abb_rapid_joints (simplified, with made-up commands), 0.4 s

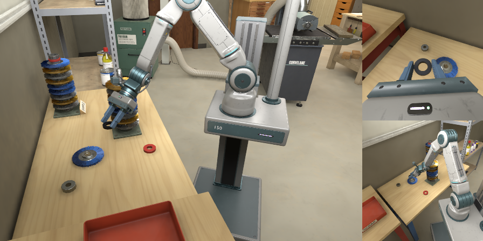R joints 84 34 18 120 111 27 27, 372 -471 206, 71 -32 -63, -41 -91 0, 47. Torso joints 509. Base. Camera 1102 27 730, -82 -23 -52, -28 96 1
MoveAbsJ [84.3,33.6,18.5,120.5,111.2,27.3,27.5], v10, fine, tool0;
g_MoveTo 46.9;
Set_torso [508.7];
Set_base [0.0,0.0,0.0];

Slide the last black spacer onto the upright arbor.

MoveAbsJ [93.1,24.0,16.7,120.5,88.3,31.7,49.8], v300, fine, tool0;
g_MoveTo 36.9;
Set_base [0.1,0.0,0.0];
